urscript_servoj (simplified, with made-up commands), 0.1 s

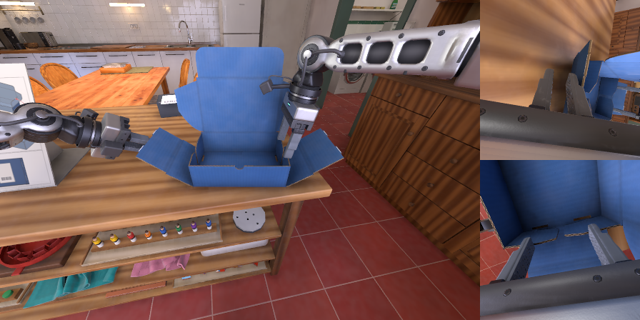R joints 115 27 -114 78 -59 78 -46, 517 -122 83, 0 15 -99, 100 0 0, 77. L joints 114 69 -122 100 -49 32 20, 534 252 66, 53 -62 -58, 0 -69 73, 20. Torso joints 267. Base. Head 0 38. Camera 126 0 333, 79 0 -61, 0 -100 0
right: servoj([2.0121, 0.4714, -1.9872, 1.3527, -1.0319, 1.3681, -0.8113])
right: rq_move(76)
left: servoj([1.9890, 1.2092, -2.1317, 1.7444, -0.8478, 0.5575, 0.3461])
left: rq_move(210)
set_torso([0.267])
set_base([0.000, 0.000, 0.0000])
set_head([-0.0004, 0.6620])

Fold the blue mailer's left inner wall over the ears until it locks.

right: servoj([1.9988, 0.4694, -1.9957, 1.3571, -1.0388, 1.3566, -0.8105])
right: rq_move(74)
left: servoj([1.9487, 1.1782, -2.0738, 1.7785, -0.7659, 0.4931, 0.3679])
left: rq_move(175)
set_base([0.000, 0.000, 0.0001])
